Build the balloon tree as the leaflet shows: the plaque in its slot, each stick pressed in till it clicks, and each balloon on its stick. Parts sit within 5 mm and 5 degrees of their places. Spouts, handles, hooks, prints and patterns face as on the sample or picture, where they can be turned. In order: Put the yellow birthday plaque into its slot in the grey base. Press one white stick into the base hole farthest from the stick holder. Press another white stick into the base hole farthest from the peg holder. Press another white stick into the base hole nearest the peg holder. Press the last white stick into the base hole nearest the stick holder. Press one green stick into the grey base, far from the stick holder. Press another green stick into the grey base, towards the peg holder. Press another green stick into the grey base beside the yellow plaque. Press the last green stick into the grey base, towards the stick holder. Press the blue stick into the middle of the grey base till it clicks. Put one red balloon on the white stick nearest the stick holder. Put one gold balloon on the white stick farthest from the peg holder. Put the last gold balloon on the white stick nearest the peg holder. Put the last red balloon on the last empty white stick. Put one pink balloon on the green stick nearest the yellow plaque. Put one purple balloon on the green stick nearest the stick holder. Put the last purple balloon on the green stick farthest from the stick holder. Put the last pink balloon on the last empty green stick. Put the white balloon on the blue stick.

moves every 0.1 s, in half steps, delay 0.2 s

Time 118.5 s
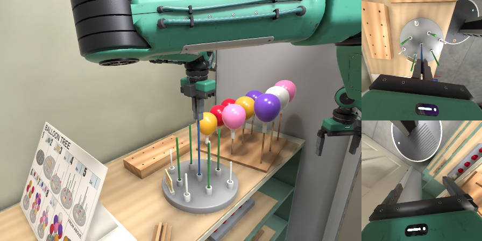C523 R632612426500600500400500500110e699577364 L510570422501600501566500425006e475497337

hold
hold
hold
hold
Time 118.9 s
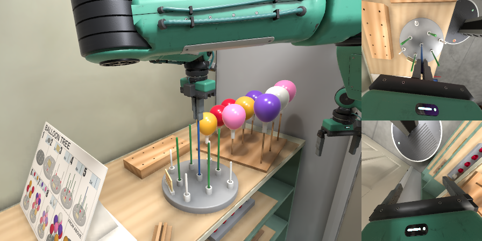C523 R632613426500600500400500500110e698577364 L510570422501600501566500425006e475497337

hold
L504496500
L504494500
hold
hold
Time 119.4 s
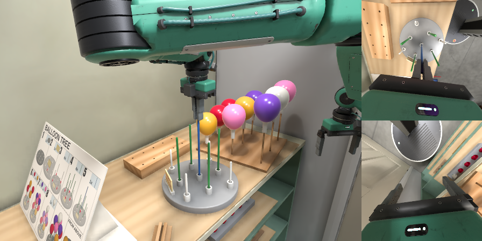C523 R632613426500600500400500500110e698577364 L510570422501600501566500425006e475497337

hold
L504498500
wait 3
L503498499500500500527
hold
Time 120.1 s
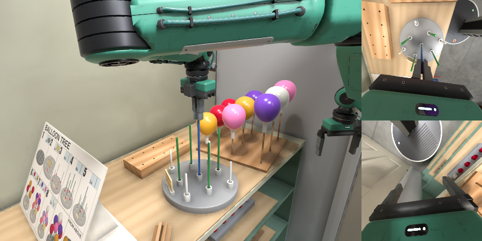C523 R632612426500600500400500500110e699577364 L510570422501600501566500425006e475497337

hold
hold
L503494499
L503484499
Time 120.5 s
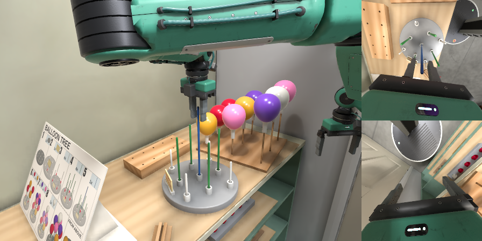C523 R632612426500600500400500500110e699577364 L510570422501600501566500425033e475497337

L503472499
L504458500
L505446503
L507440508
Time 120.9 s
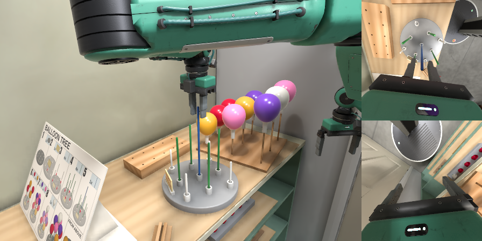C523 R632612426500600500400500500110e699577364 L510564422501600501566500425033e475496336

L510444522498502499540
L515458538498506499540
L521476556500510500540
L526498570501512503540e495494585
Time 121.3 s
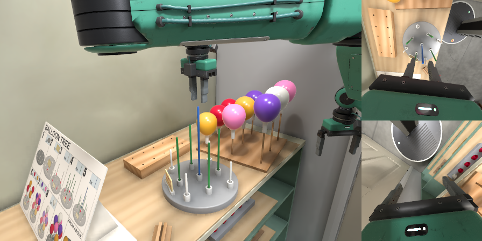C523 R632612426500600500400500500110e699577364 L512553428502600501564499423067e474493341

L531514582499512502536e497496597
L534522589500512500500
L536528590502514501500
L535528592502516501500
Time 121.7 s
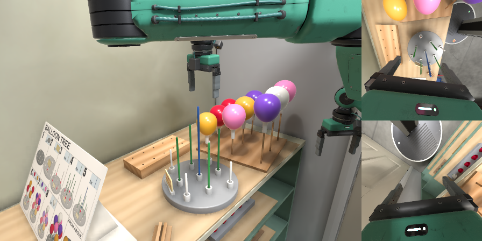C523 R632613426500600500400500500110e699577364 L517555444501600500557499418110e474493362

L535528592500516500500
L535528592502514501500
L535528592502514501500
L533528591502514501500e536512590
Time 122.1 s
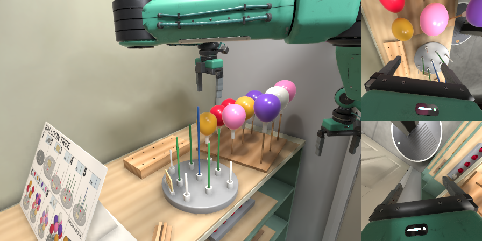C523 R632612426500600500400500500110e699577364 L526563467501600500546500411110e478496385

L533530591502514501500e542512588
L533532591502514501500
L533538588502516501500
L531544582502516501500
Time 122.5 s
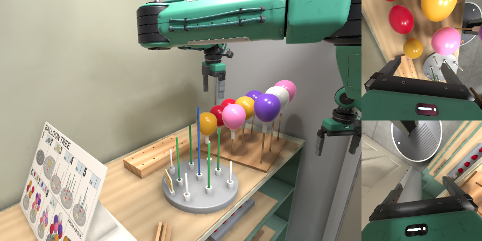C523 R632612426500600500400500500110e699577364 L532569485501600500537500407110e488500404

L528550576502514501500
L525556569502514501500
L523556561502512501500
L517550547502510501500
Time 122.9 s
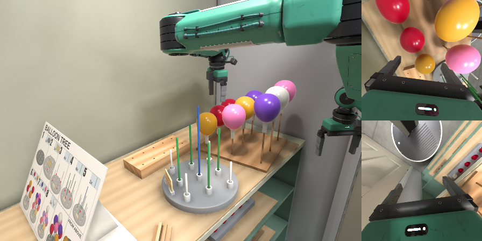C523 R632612426500600500400500500110e699577364 L538580503501600500526500404110e500507420

L512538532502508501500
L507524520
L505512512500502500500
L502504504500502500500
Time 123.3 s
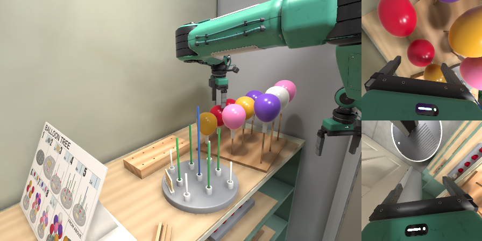C523 R632613426500600500400500500110e699577364 L541589511500600500521500402110e508512427

hold
L501500498
hold
hold
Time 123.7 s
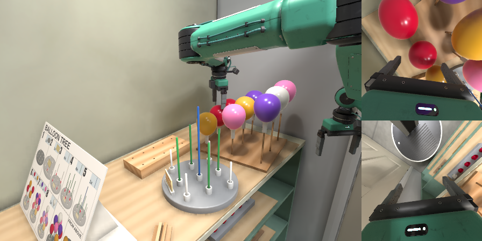C523 R632612426500600500400500500110e699577364 L541590512500600500520500402110e509512428

hold
L504506498
L505516496
L505532496
L505544496
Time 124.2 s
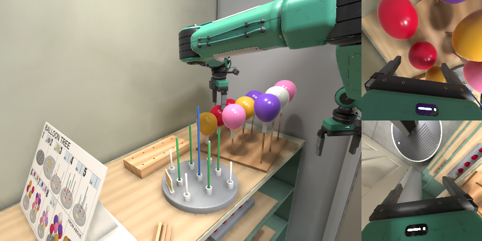C523 R632613426500600500400500500110e699577364 L542592512500600500520500402110e509514428

L505548496
L504544498
L501532498
L501520498
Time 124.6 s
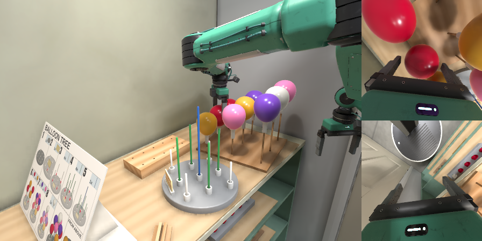C523 R632612426500600500400500500110e699577364 L542604512500600500520500402110e512519428

hold
hold
L501498498502500501475
hold
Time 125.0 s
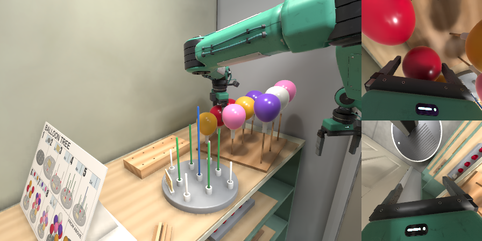C523 R632612426500600500400500500110e699577364 L542605512500600500520500402110e513521428

L501498498500500500500
hold
hold
hold
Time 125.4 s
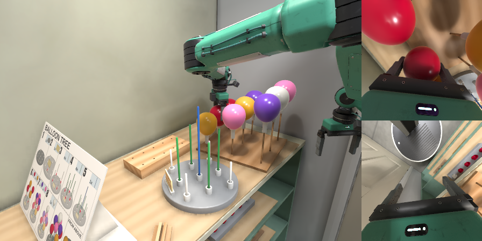C523 R632613426500600500400500500110e699577364 L542606512500600500520500402086e513521428

hold
L501490498500500500497
L501482498500500500496
L501468498500500500508
L502454497500500500508
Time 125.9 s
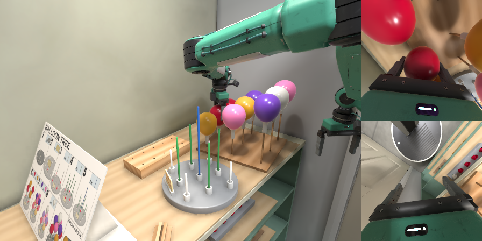C523 R632613426500600500400500500110e699577364 L542603512500600500520500402083e512520428

L498438492500502500500
L492426486
L487416479500504500500
L480412470500506500500
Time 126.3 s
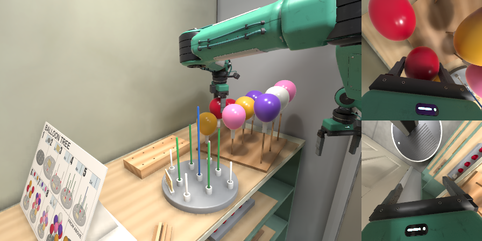C523 R632613426500600500400500500110e699577364 L541589510500600500519500402082e507513426

L473412462500508500500
L468414452498508499500
L461422443498508499500
L455432437498510499500
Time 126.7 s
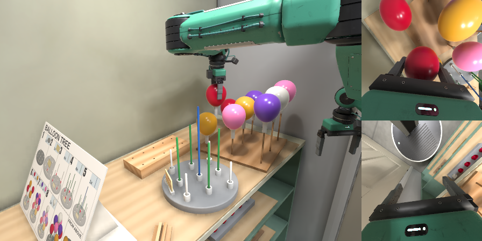C523 R632613426500600500400500500110e699577364 L534570501500600501513501401082e497503418

L450450430500510500500e451464433
L445468423500508500500e451478424
L444486417498508499500e454490419
L442500416497510501500
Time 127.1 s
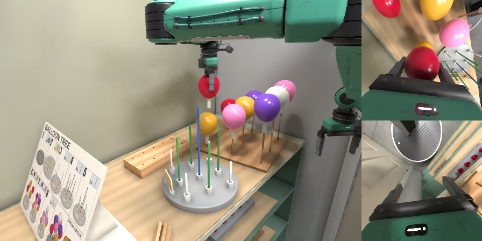C523 R632612426500600500400500500110e699577364 L524561487500600501506501400082e486496402

L440510415499510502500
L439514414500510500500
L440516412498508499500
L440516412498508499500
